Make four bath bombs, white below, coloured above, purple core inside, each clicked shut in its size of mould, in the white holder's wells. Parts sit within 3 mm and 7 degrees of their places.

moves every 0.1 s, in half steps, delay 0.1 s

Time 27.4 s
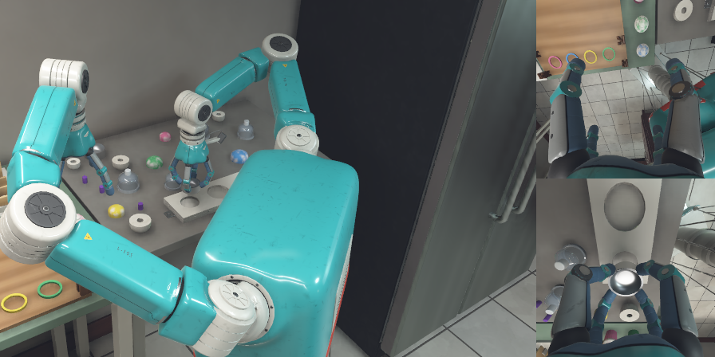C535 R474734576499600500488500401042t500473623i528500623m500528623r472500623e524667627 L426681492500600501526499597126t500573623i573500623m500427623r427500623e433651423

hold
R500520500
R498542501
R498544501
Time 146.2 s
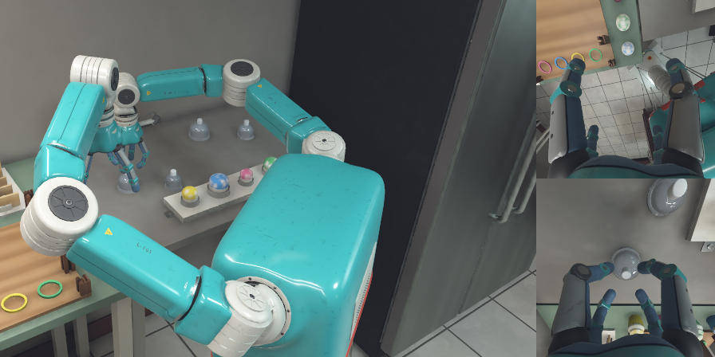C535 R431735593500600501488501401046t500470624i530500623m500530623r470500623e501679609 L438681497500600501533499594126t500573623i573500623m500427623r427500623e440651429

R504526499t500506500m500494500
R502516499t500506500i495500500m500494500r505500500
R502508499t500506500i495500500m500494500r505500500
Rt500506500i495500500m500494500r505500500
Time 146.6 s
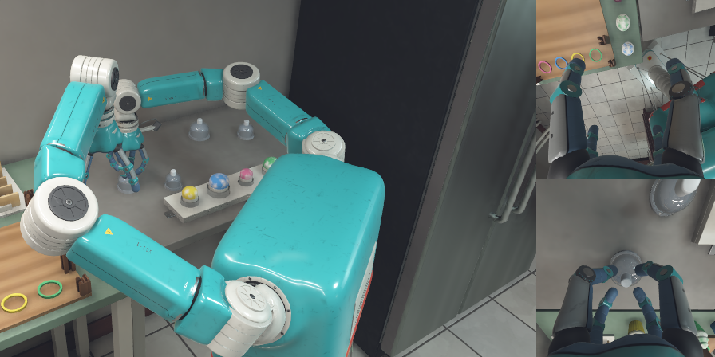C535 R431740593499600500488500401034t500477624i525500623m500524623r475500623e501682610 L438681497500600501533499594126t500573623i573500623m500427623r427500623e440651429

Rt500506500i495500500m500494500r505500500
R502496499t500506500i495500500m500494500r505500500
Rt500506500i495500500m500494500r505500500
Rt500506500i495500500m500494500r505500500
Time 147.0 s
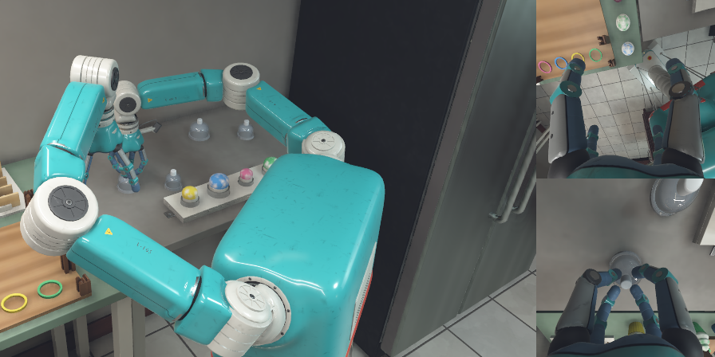C535 R431740593499600500488500401020t500484624i520500623m500518624r480500623e501682610 L438681497500600501533499594126t500573623i573500623m500427623r427500623e440651429

Rt500506500i495500500m500494500r505500500
Rt500501499i495500500m500498499r505500500
Ri495500500r505500500
Ri495500500r506500500
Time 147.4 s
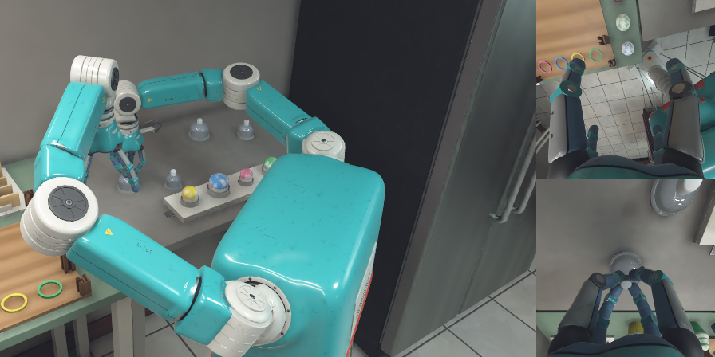C535 R431740593499600500488500401012t500488624i514500623m500514625r486500623e501682610 L438681497500600501533499594126t500573623i573500623m500427623r427500623e440651429

Rt500502499i498500500m500497499r502500499
R502496499t500510495i488500493m500485493r513500493
R502486499t500518490i477500484m500474484r524500484
R506472501t500522485i470500476m500468476r531500476
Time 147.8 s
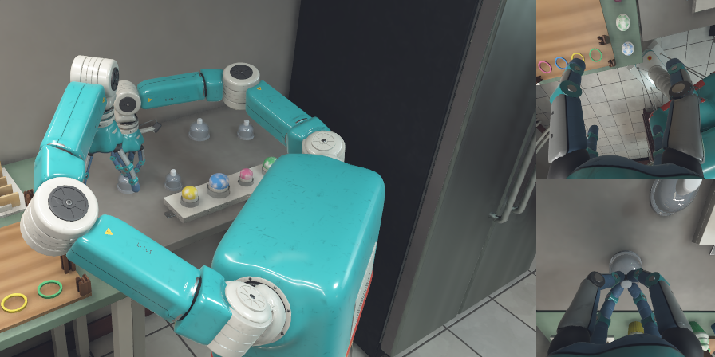C535 R431740593499600500488500401011t500489623i512500623m500513624r488500624e501682610 L438681497500600501533499594126t500573623i573500623m500427623r427500623e440651429

R521452506t500519488i474500481m500471480r527500480
R540438509t500514491i480500487m500476485r522500485
R566436516
R588444521
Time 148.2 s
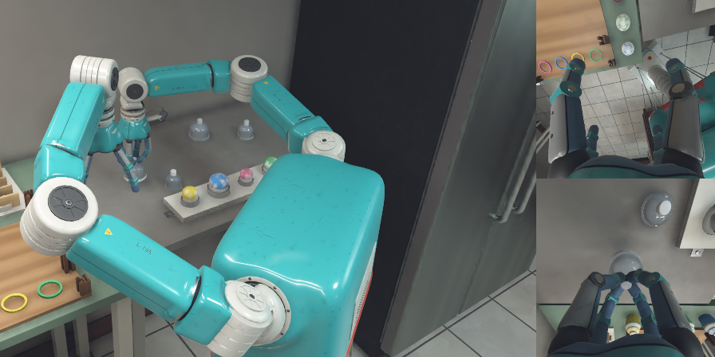C535 R437730594499600500488500401009t500490622i511500622m500513623r488500623e506677612 L438681497500600501533499594126t500573623i573500623m500427623r427500623e440651429

R600458524
R604466527t500516490i477500484m500473482r525500483e598474538
R605474528t500518488i474500482m500471479r528500480e603478532
R606478526t500520487i472500479m500468477r530500477e603484525
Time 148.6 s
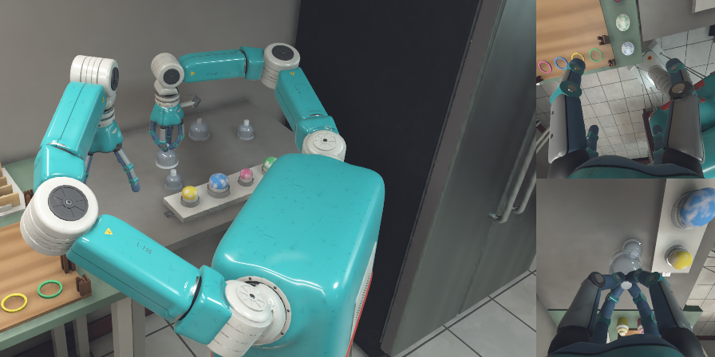C535 R459722600499600501488500401009t500490622i511500622m500513623r488500623e525671621 L438681497500600501533499594126t500573623i573500623m500427623r427500623e440651429

R607482527t500518489i475500482m500471480r527500480
R607484527t500514492i480500487m500476485r522500485
R607486527
R607488527
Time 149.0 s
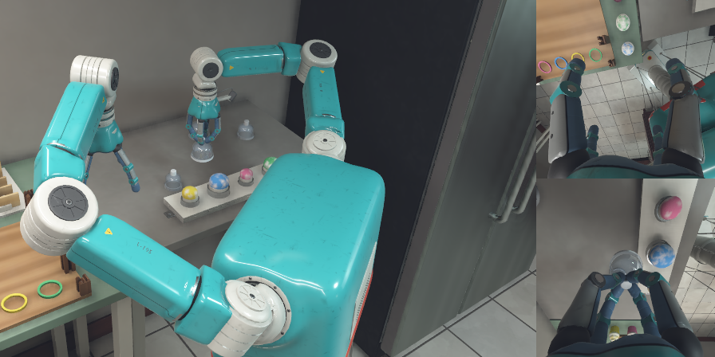C535 R482719606499600501488500401009t500490623i511500622m500513623r488500623e549668625 L438681497500600501533499594126t500573623i573500623m500427623r427500623e440651429

R607492527
R610494528
R608496529
R604498527
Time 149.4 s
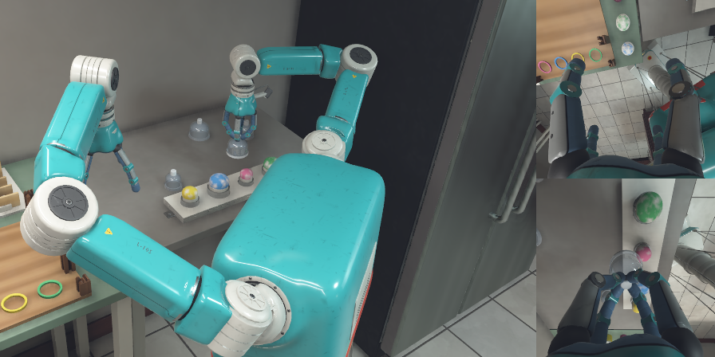C535 R505718612499600501488501401009t500490623i511500622m500513623r488500623e574668622 L438681497500600501533499594126t500573623i573500623m500427623r427500623e440651429

R595500523e594508454
R582502522e581514456
R559502516
R534500508
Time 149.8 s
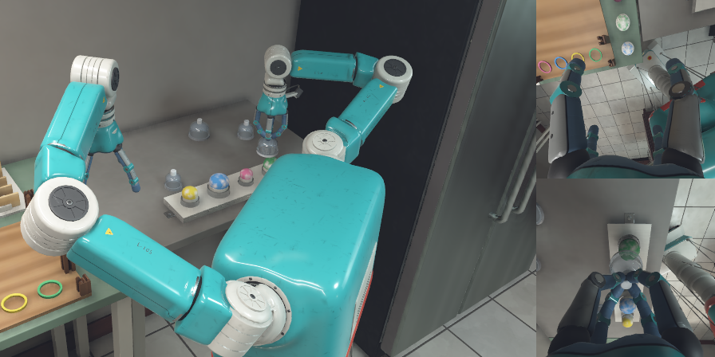C535 R524719617499600501488500401009t500490623i511500622m500513623r488500623e595669612 L438681497500600501533499594126t500573623i573500623m500427623r427500623e440651429

R517500503
R506498501
hold
hold
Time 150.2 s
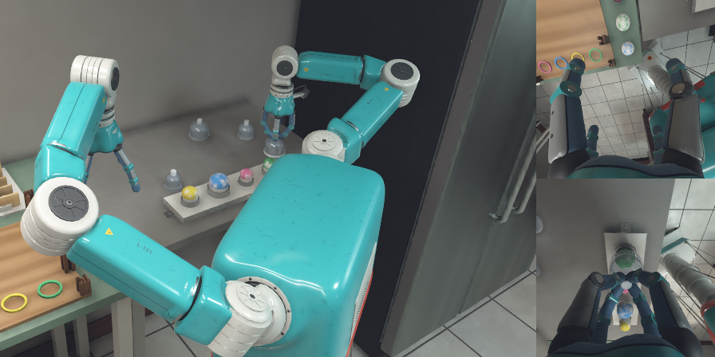C535 R528719617499600501488500401009t500490623i511500622m500513623r488500623e600669608 L438681497500600501533499594126t500573623i573500623m500427623r427500623e440651429

R501512502497500507500
R502528503493500512500
R502538503495500511500
R501542502
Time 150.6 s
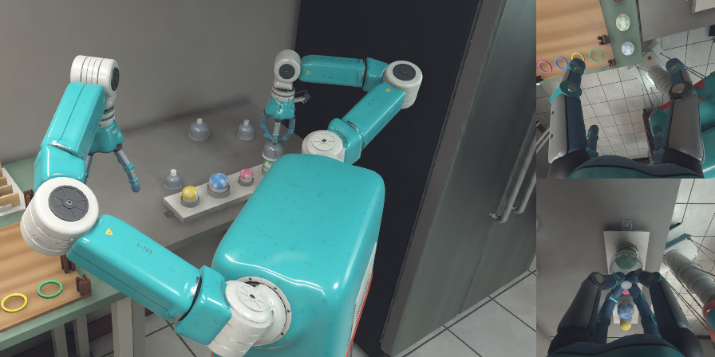C535 R528723618494600498488497401009t500490623i511500622m500513623r488500623e601670607 L438681497500600501533499594126t500573623i573500623m500427623r427500623e440651429

R500540500500500500500
R502534499
R502526499i480501487m499476484r523501485
R502518499e498506504
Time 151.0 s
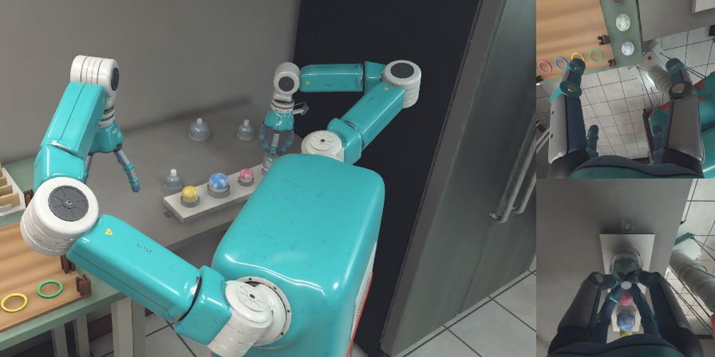C535 R527732618494600497488496401009t500490623i511500622m500513623r488500623e601669607 L438681497500600501533499594126t500573623i573500623m500427623r427500623e440651429

R500510500
R500504500
R502502499
Rt500515491i478501486m499474483r524501483
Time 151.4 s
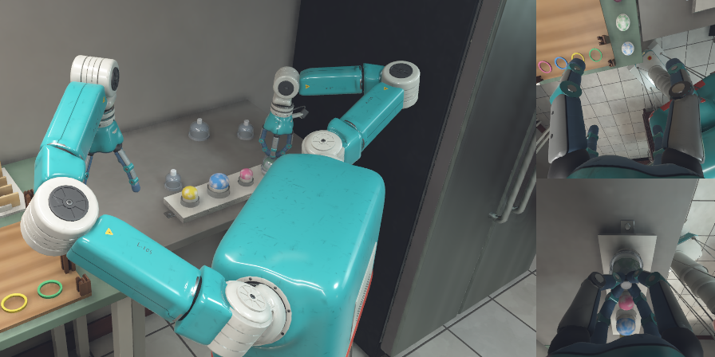C535 R527734618493600497489497401009t500490623i511500622m500513623r488500623e601670607 L438681497500600501533499594126t500573623i573500623m500427623r427500623e440651429

Rt500517489i476501483m499472480r527501480
Rt500519488i473501481m499469478r529501478
Rt500520487i472501479m499468476r530501476
R501506502i472501479m499468476r530501476
R501514502i473501479m499468475r530501476
R502518499i473501480m499469477r530501477
R502524499i473501480m499469476r530501477
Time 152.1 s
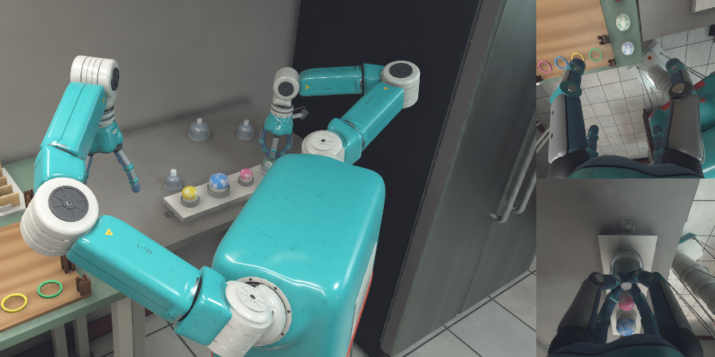C535 R527734618493600498489497401009t500491622i511500622m500513623r489500623e601670607 L438681497500600501533499594126t500573623i573500623m500427623r427500623e440651429

R501526502t500520486i472500479m500469477r529500478
R501528502
R501530502
R501526502
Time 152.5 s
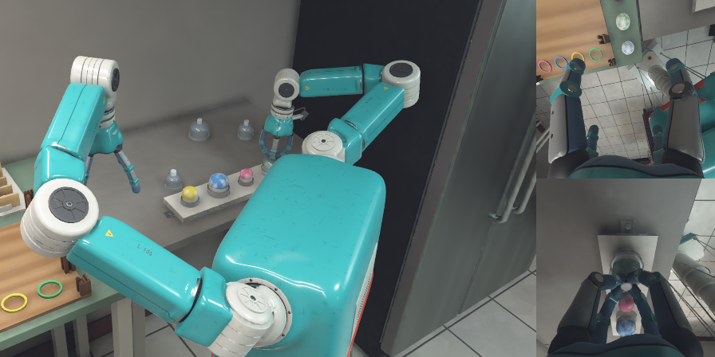C535 R527735618493600498488497401009t500491622i510500621m500513623r489500622e601669607 L438681496500600501533499594126t500573623i573500623m500427623r427500623e440651429

R501514502
R501500502
R503492501
R503486501
